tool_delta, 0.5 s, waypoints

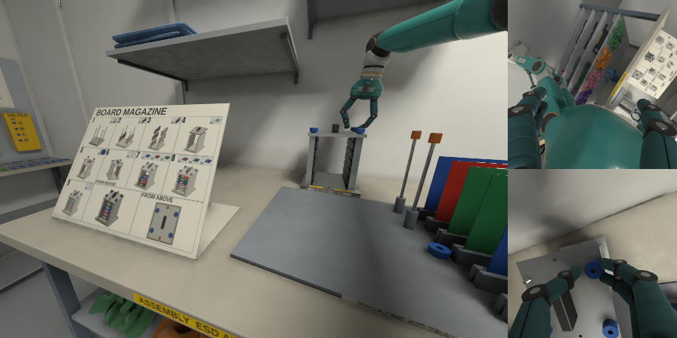R 361 17 623, -6 98 18, 81 15 -56, 25, tips 0 -24 146, 12 19 146, -12 17 146. L -242 146 -363, 21 58 79, -25 -75 62, 126, tips 0 75 145, 12 -74 147, -12 -74 147. Base. Head -46 16. Camera 231, 0 28 96, 100 0 0

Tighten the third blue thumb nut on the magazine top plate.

R502501499501501386507t500500500i500506500m500508500 L500500500 B500500500
